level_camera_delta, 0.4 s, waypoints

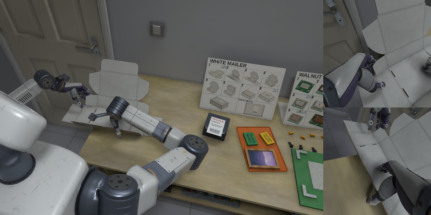R -196 870 697, 6 99 -11, -35 12 93, 96, tips 16 -8 123, 21 104 125, 4 105 125, -12 107 122, -27 103 103. L -373 853 849, 42 86 -28, -34 -13 -93, 55, tips 15 -12 124, 21 -82 125, 4 -82 125, -12 -82 121, -27 -84 109. Base. Camera 894, 1 72 69, 100 -2 0

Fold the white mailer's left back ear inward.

R501512500495500499496t500501501i500496501m500498500r500493500l500496502 L527490464523491521499t500500500i500501500m500500500r500500500l500499500
